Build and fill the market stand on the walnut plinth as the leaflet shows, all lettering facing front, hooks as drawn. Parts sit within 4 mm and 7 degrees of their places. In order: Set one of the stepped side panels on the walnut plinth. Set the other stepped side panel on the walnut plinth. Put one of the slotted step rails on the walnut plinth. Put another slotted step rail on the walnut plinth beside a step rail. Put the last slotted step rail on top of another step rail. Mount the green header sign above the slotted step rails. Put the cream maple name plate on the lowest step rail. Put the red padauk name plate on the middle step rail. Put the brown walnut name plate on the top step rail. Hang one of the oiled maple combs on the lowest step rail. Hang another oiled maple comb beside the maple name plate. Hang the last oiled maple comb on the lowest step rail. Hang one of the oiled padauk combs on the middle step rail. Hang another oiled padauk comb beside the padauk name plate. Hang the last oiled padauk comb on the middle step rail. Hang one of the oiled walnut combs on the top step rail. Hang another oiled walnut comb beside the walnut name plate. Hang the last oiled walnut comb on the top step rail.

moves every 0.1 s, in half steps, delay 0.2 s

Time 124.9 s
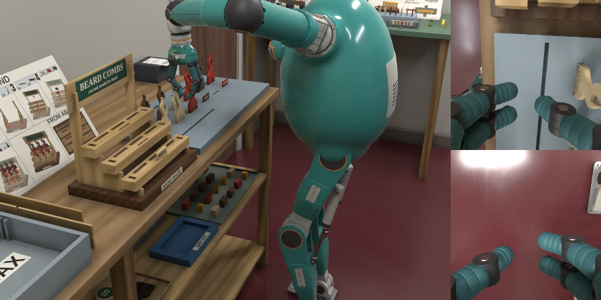C526 R617775790499600501462501408021t500480646i512518646m488518646e639649814 L470640650505600497408506539015t500516645i512485647m488485647e507569589

L522514606
L522516606503500501500
L522514606503500501500
L524514605503500503500e456484592
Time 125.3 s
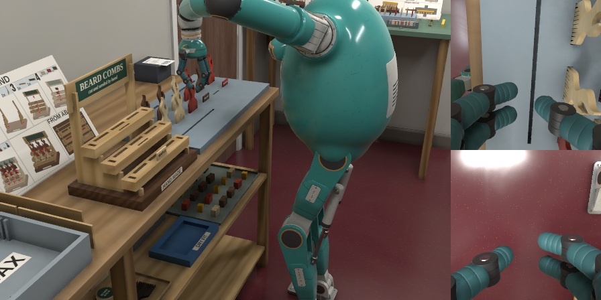C526 R617775790499600501462501408021t500480646i512518646m488518646e639649814 L475643673503600498408504539015t500516645i512485647m488485647e494565605

L524514605
L522512606
L524516605503502501500
L524518605503502503500
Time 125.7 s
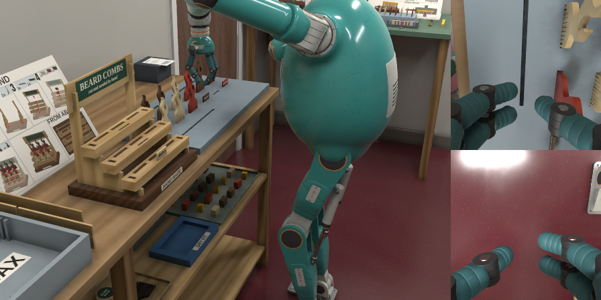C526 R617775790499600501462501408021t500480646i512518646m488518646e639649814 L480646696502600499408502539015t500516645i512485647m488485647e485562627

L523518603502500504500e487502605
L524520605502500504500e494506606
L524526605503500503500e498514605
L522530601
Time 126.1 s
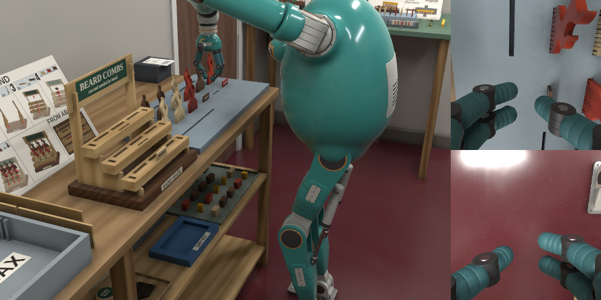C526 R617775790499600501462501408021t500480646i512518646m488518646e639649814 L486650720500600500408500540015t500516645i512485647m488485647e482564651

L522530601503500503500
L523526603
L525528602502500504500
L524530600
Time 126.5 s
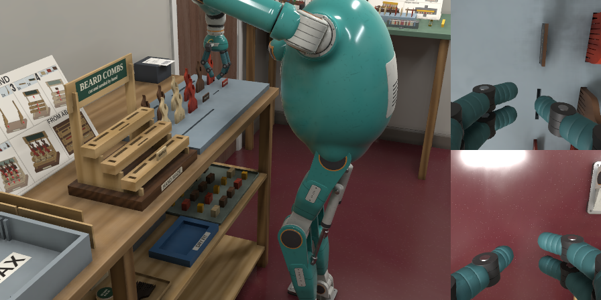C526 R617775790499600501462501408021t500480646i512518646m488518646e639649814 L491656742499600501408499539015t500516645i512485647m488485647e483570673

L523528597503500503500
L520524589
L515518567
L510514546501500502500
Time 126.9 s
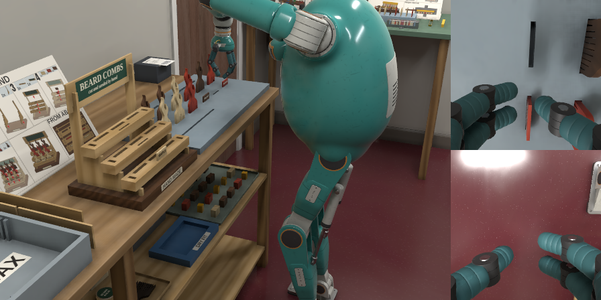C526 R617775790499600501462501408021t500480646i512518646m488518646e639649814 L496662763497600502408497539015t500516645i512485647m488485647e491578693

L505506522
hold
hold
hold
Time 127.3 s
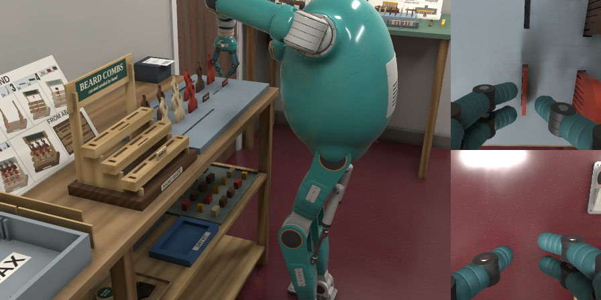C526 R617775790499600501462501408021t500480646i512518646m488518646e639649814 L498664770497600502408496539015t500516645i512485647m488485647e494581698

hold
hold
L500514500502500504500
L500528500503500507500
L501534502
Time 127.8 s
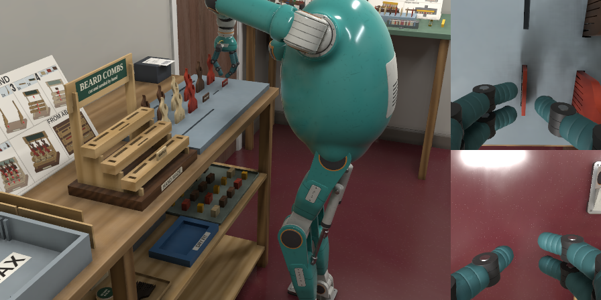C526 R617775790499600501462501408021t500480646i512518646m488518646e639649814 L497664769496600502408496539015t500516645i512485647m488485647e494581698

L501530502
L500518500
hold
hold
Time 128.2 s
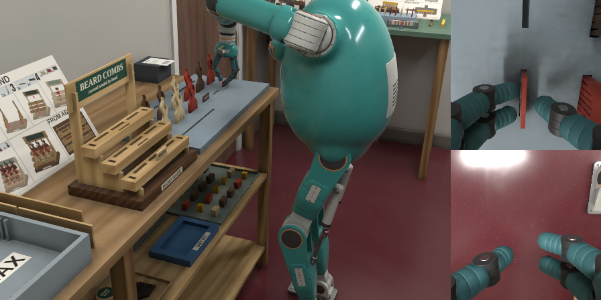C526 R617775790499600501462501408021t500480646i512518646m488518646e639649814 L497671770493600503408493539015t500516645i512485647m488485647e494584699

L500500500t500497500i500505500m500504500
Lt500496500i500506500m500505500
Lt500496500m500505500
Lt500496500i500506499m500505500
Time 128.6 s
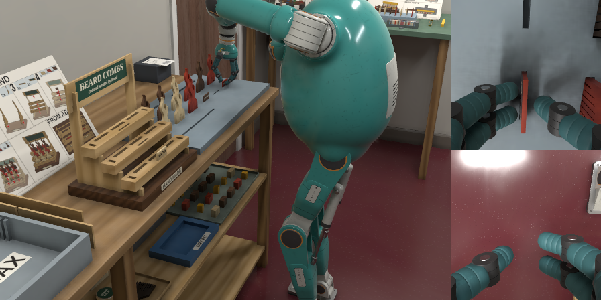C526 R617775790499600501462501408021t500480646i512518646m488518646e639649814 L497671770493600503408493539009t500514645i512488647m488488647e494584699

Lt500496500i500506499m500505500
Lt500496500i500505500m500505500
Lt500496499i500503499m500503499
Lt500488494i500509495m500509495
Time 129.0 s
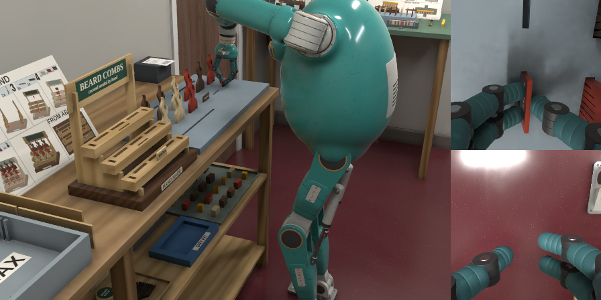C526 R617775790499600501462501408021t500480646i512518646m488518646e639649814 L497671770493600503408493539002t500511646i512492647m488492647e494584699

Lt500480489i500516492m500515492
Lt500479488i500517491m500516492
L498498501t500479488i500518491m500517492
L497484499t500480489
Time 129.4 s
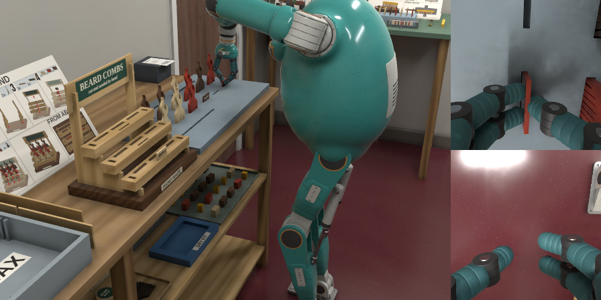C526 R617775790499600501462501408021t500480646i512518646m488518646e639649814 L498671770494600503408493539000t500509644i512493646m488493646e494584699

L495470493
L490464470
L484466440501500502500
L475466419e469446431
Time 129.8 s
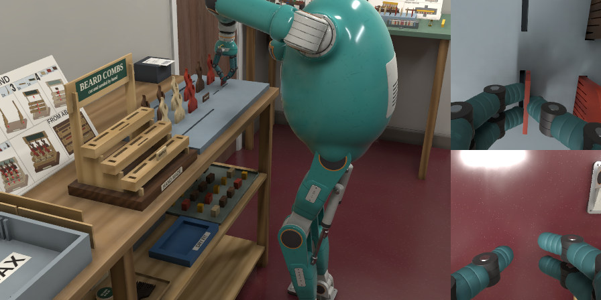C526 R617775790499600501462501408021t500480646i512518646m488518646e639649814 L497666767493600503408493539000t500508644i512493646m488493646e493580696

L473464407498500501500
L474462405498500501500
L471464404498500501500
L471464404499500503500
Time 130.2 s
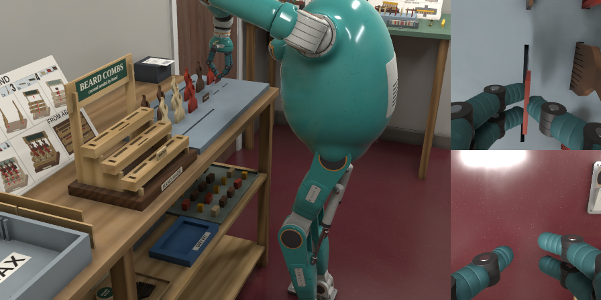C526 R617775790499600501462501408021t500480646i512518646m488518646e639649814 L491658748491600504408491539000t500508644i512493646m488493646e486569678

L471466404
L472466406496500502500
L472466406496498502500
L473466403
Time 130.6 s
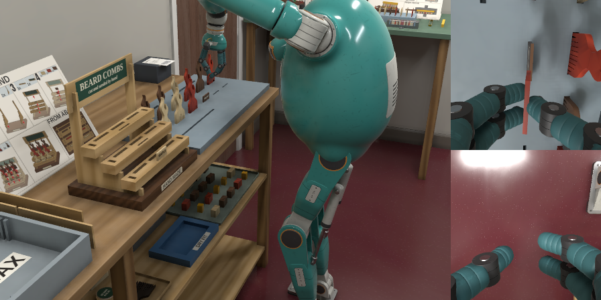C526 R617775790499600501462501408021t500480646i512518646m488518646e639649814 L484650726490599503409489539000t500508644i512493646m488493646e483561657

L473468403499500503500e515480401
L471470404e522482400
L471470404
L472472401496500502500
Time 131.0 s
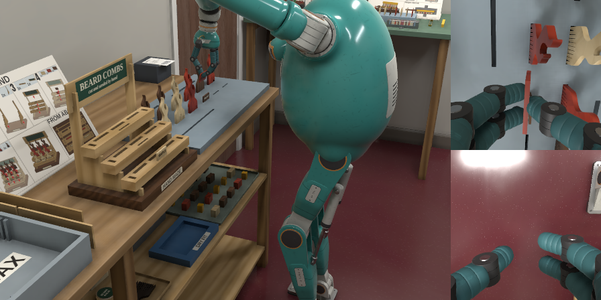C526 R617775790499600501462501408021t500480646i512518646m488518646e639649814 L478643705488599503409487539000t500508644i512493646m488493646e486557634

L470470402
L471472404499500503500
L473474403499498503500
L472474401e552512416
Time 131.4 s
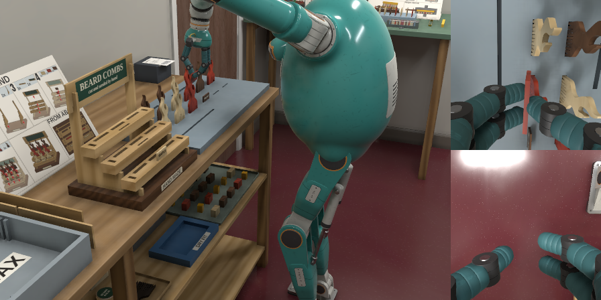C526 R617775790499600501462501408021t500480646i512518646m488518646e639649814 L471637684486599502409486539000t500508644i512493646m488493646e493559612

L473474403499500503500
L471476404497500503500
L471484399
L471488399499500503500
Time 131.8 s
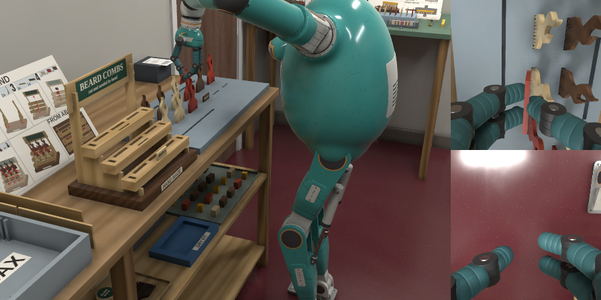C526 R617775790499600501462501408021t500480646i512518646m488518646e639649813 L465631662484599502409485538000t500508644i512493646m488493646e505563594

L470494400
L471500399499498503500
L471506399497498503500
L471512399497500503500
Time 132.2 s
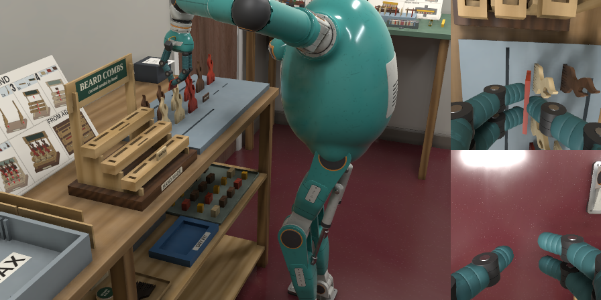C526 R617775790499600501462501408021t500480646i512518646m488518646e639649813 L459630640483598502409483538000t500508644i512493646m488493646e516570581

L470516400
L470522402499500503500
L473526403e529522481
L473528403499498503500e524520486
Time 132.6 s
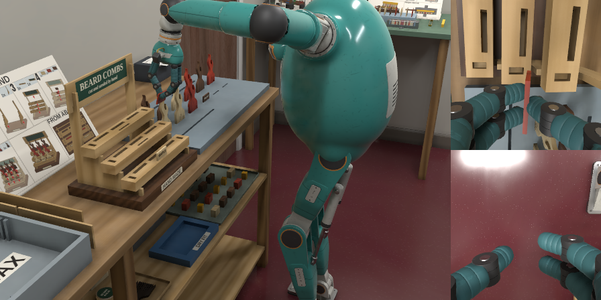C526 R617775790499600501462501408021t500480646i512518646m488518646e639649813 L452633617481598501409482538000t500508644i512493646m488493646e525575576

L471528404500498504500e518512491
L473528407498500505500e512508493
L477530419
L485532448
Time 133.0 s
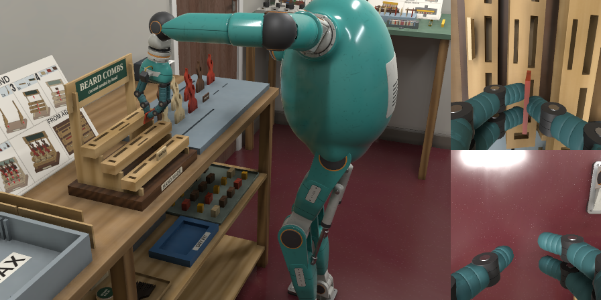C526 R617775790499600501462501408021t500480646i512518646m488518646e639649814 L446639596479598500410480538000t500508644i512493646m488493646e529578573

L495532476
L498518494
L500504500t500481490i500519490m500517491
L500500500
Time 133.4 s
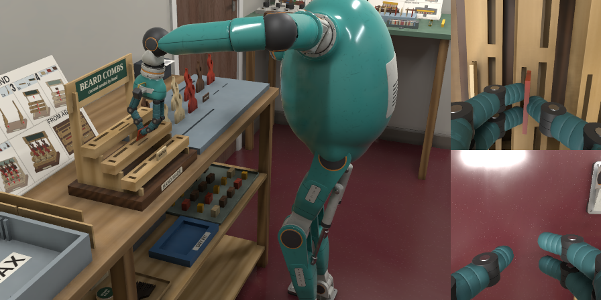C526 R617775790499600501462501408021t500480646i512518646m488518646e639649813 L444645589478598500410480538000t500508644i512493646m488493646e529578573

hold
hold
L501500502499498503500
L501502502497496503500
L502504499
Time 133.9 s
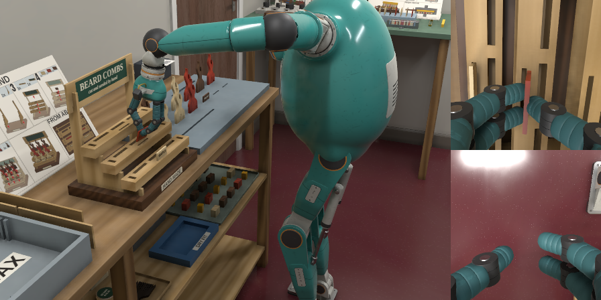C526 R617775790499600501462501408021t500480646i512518646m488518646e639649813 L444645589478598499410480538000t500508644i512493646m488493646e529579573

L502506499498498501500
L502508499
L504508498
L506508498
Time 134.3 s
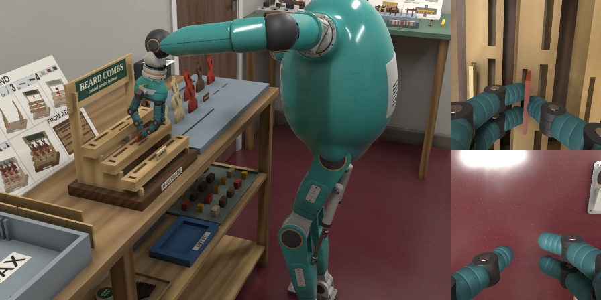C526 R617775790499600501462501408021t500480646i512518646m488518646e639649813 L444646589476597497409479536000t500508644i512493646m488493646e529579573

L506508498499500498500
L499508503497500486500
L492506506495502476500
L488506503498502468500
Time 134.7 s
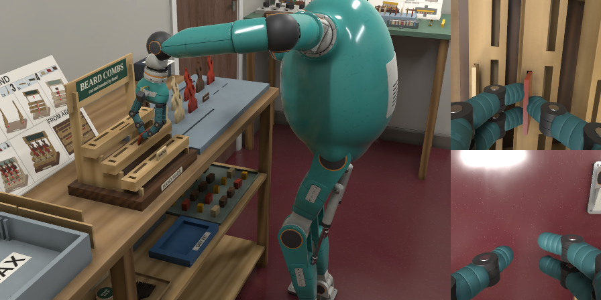C526 R617775790499600501462501408021t500480646i512518646m488518646e639649813 L445647588478597497409480536000t500508644i512493647m488494646e528578574

L487508501503502466500
L492510501504502479500
hold
L500510500499500498500
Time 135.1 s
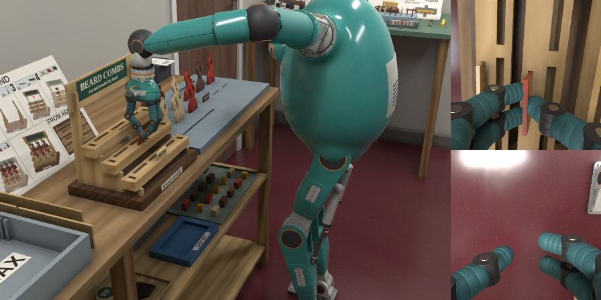C526 R617775790499600501462501408021t500480646i512518646m488518646e639649813 L443647589499600497407500538000t500508644i512493647m488493646e515574581

hold
hold
L498498501499500498500
L498500501498500494500
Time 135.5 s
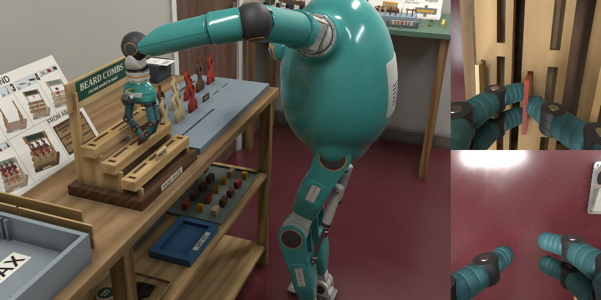C526 R617775790499600501462501408021t500480646i512518646m488518646e639649814 L443649589500600497407501538000t500508644i512493647m488493646e515574581

L496504502497500493500
L496504502497500493500
L498504501497500493500
L498502501497500493500
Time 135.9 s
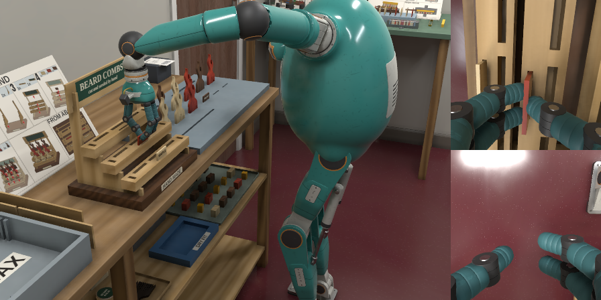C526 R617775790499600501462501408021t500480646i512518646m488518646e639649814 L442649589504600496408506538000t500508644i512493647m488493646e511574584

L497502499497500493500t500482491i500520489
L498502501498502494500t500486494i500515493m500513494
Lt500495498i500505498m500505498
L500502500t500501500i500499500m500499500
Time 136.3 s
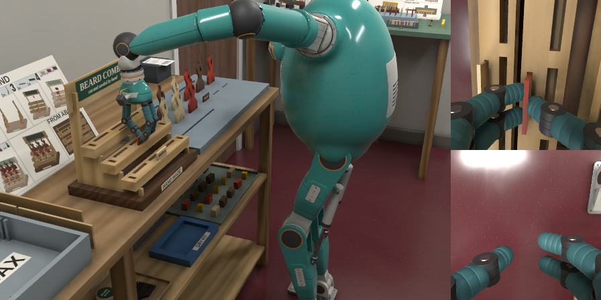C526 R617775790499600501462501408021t500480646i512518646m488518646e639649814 L442650589510599494408512538000t500508644i512493646m488493646e508573586

Lt500502500i500498500m500498500
Lt500503500i500497500m500497500
Lt500504500i500496500m500496500
Lt500506500i500494500m500494500
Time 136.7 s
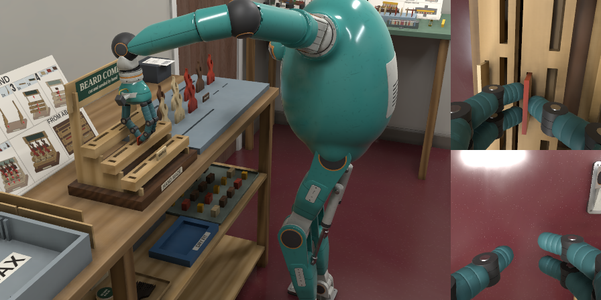C526 R617775790499600501462501408021t500480646i512518646m488518646e639649814 L442650589510599493408512538003t500511645i512491647m488491647e508573586

Lt500504501
hold
Lt500501501
hold
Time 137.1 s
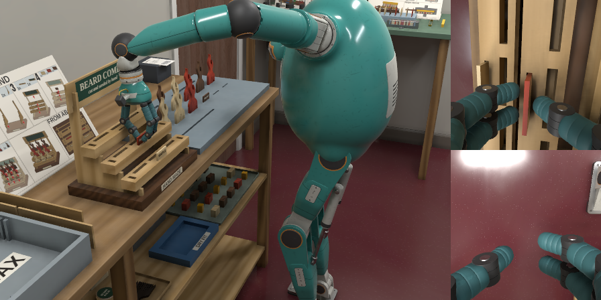C526 R617775790499600501462501408021t500480646i512518646m488518646e639649814 L442650589510599493408512538013t500516645i512485647m488486647e508573586

Lt500501500
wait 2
L501482502t500501500
L502466510
L512464538
L520470570501500502500
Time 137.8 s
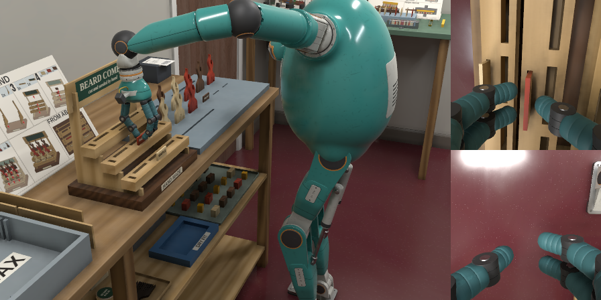C526 R617775790499600501462501408021t500480646i512518646m488518646e639649813 L442646590510599493408512538015t500517645i512485647m488485647e509573586

L525474591
L530478598503500501500
L532482599503500503500
L534484598503500503500
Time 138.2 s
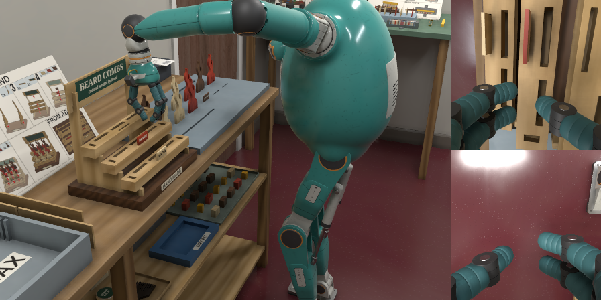C526 R617775790499600501462501408021t500480646i512518646m488518646e639649813 L448640608509599494408510539016t500517645i512485647m488485647e511571585

L536486598503500503500
L540488598
L542490597503500501500
L545492598503500503500e486480523
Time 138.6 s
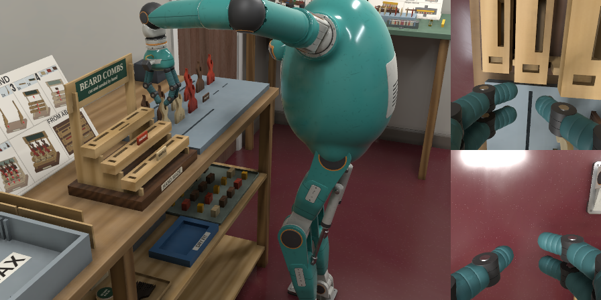C526 R617775790499600501462501408021t500480646i512518646m488518646e639649813 L456637630506600495408507539016t500517645i512485647m488485647e510570586

L548496595503500503500
L551496592503500503500
L553502591
L552504593503500501500
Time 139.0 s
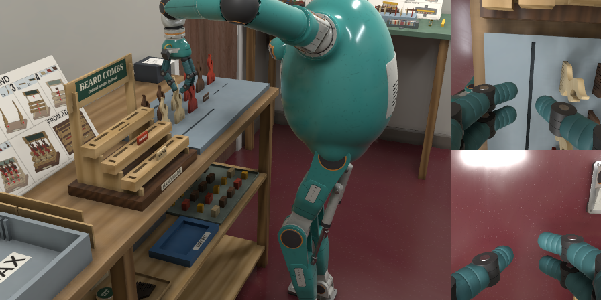C526 R617775790499600501462501408021t500480646i512518646m488518646e639649813 L467636651503600497408504539016t500517645i512485647m488485647e506565592

L546510596503500503500e464472558
L542516595503500503500
L535522596
L527528597503500503500
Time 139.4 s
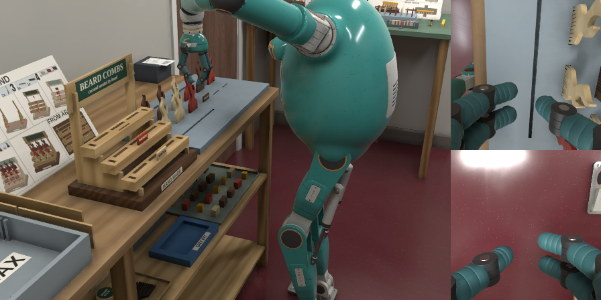C526 R617775790499600501462501408021t500480646i512518646m488518646e639649813 L477638672501600498408502539016t500517645i512485647m488485647e498560604

L517534599e455490596
L512538597503502503500e460496601
L505544595e463508600
L500548593503500503500e468518600
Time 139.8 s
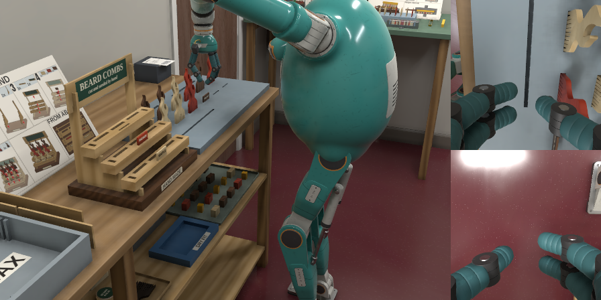C526 R617775790499600501462501408021t500480646i512518646m488518646e639649814 L482645693499600499408500539016t500517645i512485647m488485647e488558625

L494550591
L492554590503500503500
L490550586
L493546578502500504500
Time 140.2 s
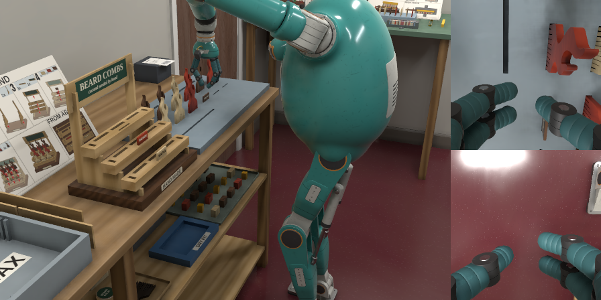C526 R617775790499600501462501408021t500480646i512518646m488518646e639649814 L481656714498600501408498539016t500517645i512485647m488485647e481564647

L495536561
L496522538
L497510519503500501500
hold
